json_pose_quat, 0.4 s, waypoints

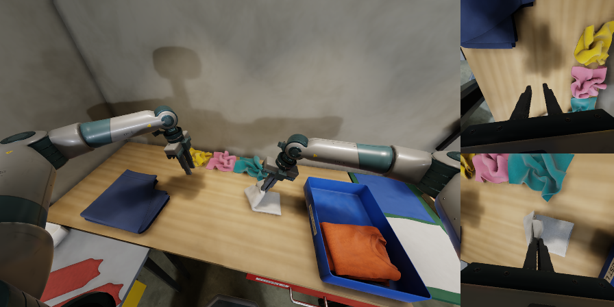R 579 -68 108, 0 28 -96, 0 -96 -28, 4. L 588 274 167, 0 -18 -98, 100 0 0, 30. Base. Camera 140 15 678, 75 12 -65, 16 -99 0
{"right": {"position": [0.579, -0.068, 0.108], "rotation": [0.140, -0.990, -0.001, 0.001], "gripper": 0.004}, "left": {"position": [0.588, 0.274, 0.167], "rotation": [0.062, 0.705, 0.703, -0.063], "gripper": 0.030}, "base": [0.000, 0.000, 0.000]}

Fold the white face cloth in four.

{"right": {"position": [0.579, -0.110, 0.084], "rotation": [0.224, -0.974, -0.001, 0.001], "gripper": 0.000}}
